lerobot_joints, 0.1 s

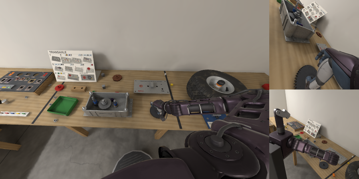R joints 51 83 -100 127 3 -35 78, 356 -268 89, 6 1 -100, 97 24 6, 37, tips 13 5 96, 13 74 96, 5 36 63, -8 34 56, -18 32 50. Torso joints 805. Base. Head -20 50. Camera 122 -30 672, 60 -22 -77, -34 -94 0
{"j1.pos": 51.2, "j2.pos": 82.5, "j3.pos": -99.9, "j4.pos": 126.6, "j5.pos": 2.7, "j6.pos": -35.0, "j7.pos": 78.4, "grip.pos": 46, "thumb_x.pos": 13.0, "thumb_y.pos": 5.1, "thumb_z.pos": 95.7, "index_x.pos": 12.9, "index_y.pos": 73.6, "index_z.pos": 96.4, "middle_x.pos": 5.1, "middle_y.pos": 36.4, "middle_z.pos": 62.5, "ring_x.pos": -8.2, "ring_y.pos": 33.7, "ring_z.pos": 55.7, "little_x.pos": -18.1, "little_y.pos": 32.3, "little_z.pos": 50.3, "t1.pos": 804.8, "forward.pos": 0.0, "left.pos": 0.0, "turn_left.pos": 0.0, "pan.pos": -20.0, "tilt.pos": 50.0}

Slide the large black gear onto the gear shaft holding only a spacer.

{"j1.pos": 46.7, "j2.pos": 86.3, "j3.pos": -99.6, "j4.pos": 123.7, "j5.pos": -6.7, "j6.pos": -31.3, "j7.pos": 88.1, "grip.pos": 46, "thumb_x.pos": 13.1, "thumb_y.pos": 5.0, "thumb_z.pos": 96.1, "index_x.pos": 12.9, "index_y.pos": 73.6, "index_z.pos": 96.3, "middle_x.pos": 5.2, "middle_y.pos": 36.3, "middle_z.pos": 62.9, "ring_x.pos": -8.1, "ring_y.pos": 33.4, "ring_z.pos": 56.1, "little_x.pos": -18.0, "little_y.pos": 32.3, "little_z.pos": 50.4, "t1.pos": 804.8, "forward.pos": 0.1, "left.pos": 0.1, "turn_left.pos": 0.0, "pan.pos": -20.0, "tilt.pos": 50.0}
